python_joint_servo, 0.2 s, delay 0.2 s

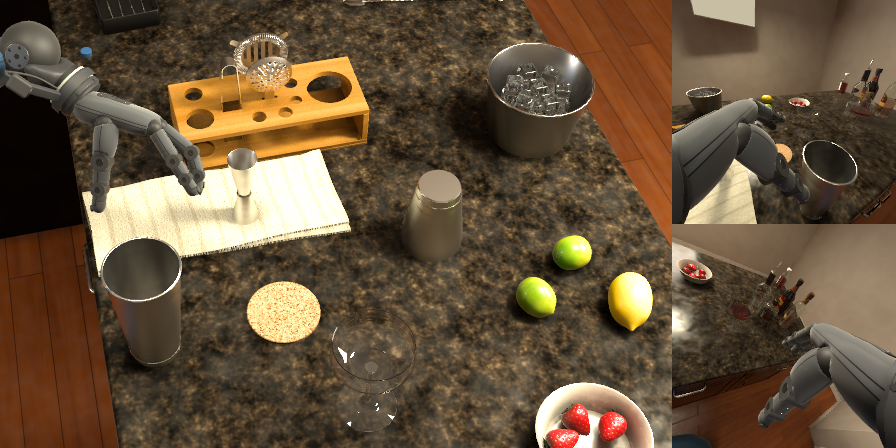R joints 109 3 -83 99 -108 99 -86, 424 80 368, 0 0 -100, 100 0 0, 96, tips 17 -13 122, 29 106 124, 6 107 125, -18 107 121. L joints -44 21 70 128 89 -60 15, 242 519 211, 52 -48 -71, -79 -59 -17, 96, tips 17 13 122, 29 -106 123, 6 -107 125, -18 -107 121. Torso joints 523. Camera 818 -95 1170, -29 56 -78, 87 49 4
right.servo_j([1.896, 0.046, -1.447, 1.731, -1.891, 1.725, -1.502])
right.gripper.move(0.096)
right.move_thumb(0.017, -0.013, 0.122)
right.move_index(0.029, 0.106, 0.124)
right.move_middle(0.006, 0.107, 0.125)
right.move_ring(-0.018, 0.107, 0.121)
left.servo_j([-0.774, 0.368, 1.230, 2.230, 1.554, -1.051, 0.267])
left.gripper.move(0.096)
left.move_thumb(0.017, 0.013, 0.122)
left.move_index(0.029, -0.106, 0.123)
left.move_middle(0.006, -0.107, 0.125)
left.move_ring(-0.018, -0.107, 0.121)
torso.move(0.523)

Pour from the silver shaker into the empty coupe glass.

right.servo_j([1.894, 0.045, -1.449, 1.731, -1.893, 1.723, -1.502])
left.servo_j([-0.745, 0.106, 1.180, 2.135, 1.676, -0.974, 0.112])
torso.move(0.525)
